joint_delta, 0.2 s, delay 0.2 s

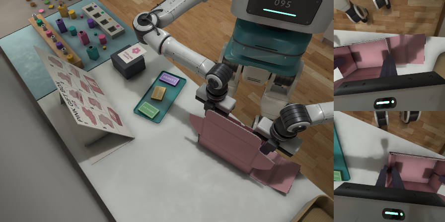R joints 78 33 -90 106 -102 86 -90, 417 -107 61, 0 1 -100, 27 96 1, 18. L joints 83 28 -94 89 -93 79 -134, 482 91 64, -2 -9 -100, 27 96 -9, 0. Torso joints 353. Base. Camera 932 -30 910, -49 -25 -84, -39 92 -5

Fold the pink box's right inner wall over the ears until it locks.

R523475501485522544508499 L495498496495499498498500 B500500500
